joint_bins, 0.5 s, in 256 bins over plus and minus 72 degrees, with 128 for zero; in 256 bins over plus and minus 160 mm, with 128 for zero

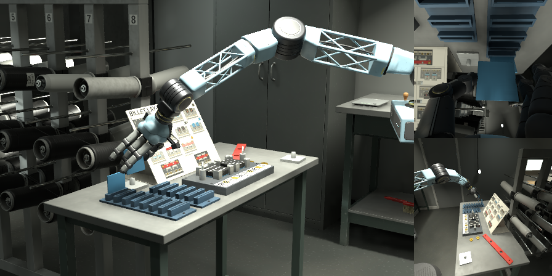R joints 2 73 50 62 -93 61 1, 1011 239 996, 52 -26 -82, 44 90 0, 79, tips 0 -22 175, 30 107 170, 0 79 180, -30 107 170. Torso joints 629. Base. Camera 390 2116 1509, 20 -95 -22, -98 -20 0

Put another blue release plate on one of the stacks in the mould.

155 126 146 137 171 148 139 107 128 128 128 128 128 128 128 128 128 128 128 128 128 128 128 128
